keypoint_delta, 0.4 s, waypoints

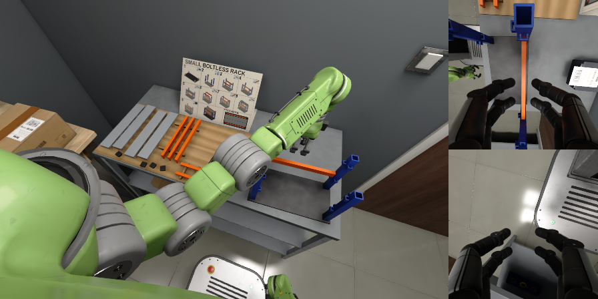R 249 1111 -29, 19 98 -8, -98 19 2, 40, tips 18 -28 147, 18 28 147, -18 28 147, -18 -28 147. L 267 564 413, 0 100 -1, 31 1 95, 26, tips 18 21 146, 18 -21 147, -18 -21 146, -18 21 146. Base. Head 20 55. Camera 1627, 0 82 57, 100 0 0

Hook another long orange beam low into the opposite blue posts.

R500500500504500500496502500t500500501i500500500m500500500r500500500 L450461537491501493506499499t500498500i500505498m500504499r500496499 B500500500
